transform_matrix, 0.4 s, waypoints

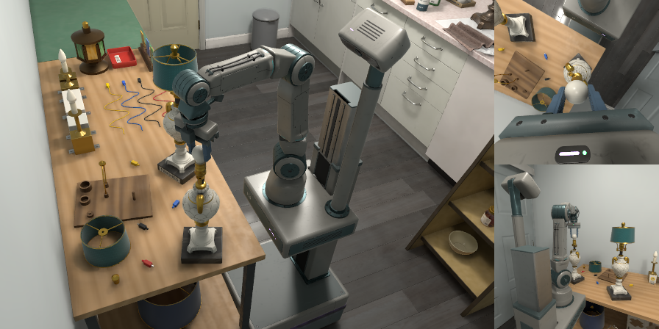R 416 84 428, -10 -7 -99, -51 86 -1, 42. Base. Camera 708 940 1204, -34 -66 -67, -91 41 5
matrix: -0.852 -0.514 -0.099 0.416 -0.509 0.858 -0.068 0.084 0.119 -0.007 -0.993 0.428; gripper: 0.042
base: 0.000 0.000 0.000

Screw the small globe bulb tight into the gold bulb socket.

matrix: -0.864 -0.493 -0.100 0.416 -0.488 0.870 -0.067 0.084 0.120 -0.009 -0.993 0.426; gripper: 0.039
